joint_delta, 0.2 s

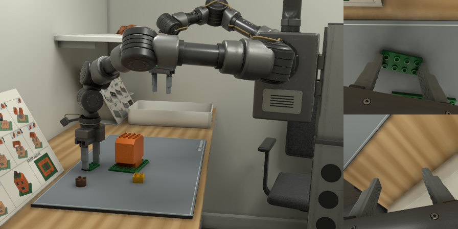R joints 120 18 -125 86 -67 30 -97, 589 -210 976, 0 0 -100, 95 -32 0, 67. L joints 99 30 -125 71 -63 17 -47, 618 343 808, 0 0 -100, 0 -100 0, 57. Torso joints 664. Base. Camera -65 1488 1242, 33 -92 -20, -94 -34 2

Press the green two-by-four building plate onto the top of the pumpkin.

R501501500502500499501500 L513503503511490502505490
